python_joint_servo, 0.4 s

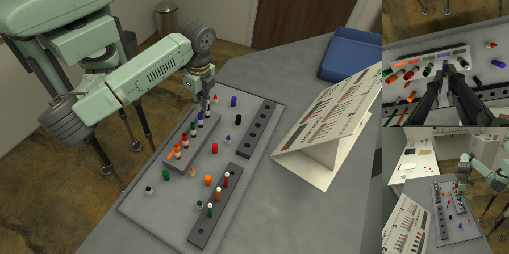R joints 46 111 -65 118 -59 101 -100, 570 124 152, 0 0 -100, 0 100 0, 9. Torso joints 573. Base. Camera 934 -261 707, -46 42 -78, 73 69 -5
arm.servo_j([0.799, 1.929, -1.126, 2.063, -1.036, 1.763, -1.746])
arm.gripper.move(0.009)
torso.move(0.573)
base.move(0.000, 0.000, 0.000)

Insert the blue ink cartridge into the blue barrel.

arm.servo_j([0.802, 1.904, -1.157, 2.097, -1.069, 1.735, -1.738])
arm.gripper.move(0.025)
